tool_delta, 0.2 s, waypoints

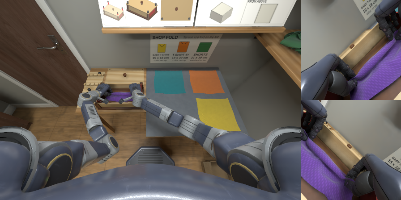R -129 689 463, -9 95 30, -29 -31 91, 0, tips 16 33 124, 20 48 125, 6 47 125, -12 47 122, -28 50 110. L -303 690 461, 9 95 30, -27 31 -91, 0, tips 16 -34 124, 21 -49 125, 5 -47 126, -13 -47 122, -27 -49 109. Base. Head 0 60. Camera 725, 0 87 50, 100 0 0

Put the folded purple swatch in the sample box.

R501497502500500500511t500499501i502516501m498516499r499513500l500510499 L501502500500500500511t498501501i499485500m499484499r500487501l499487500 B500500500
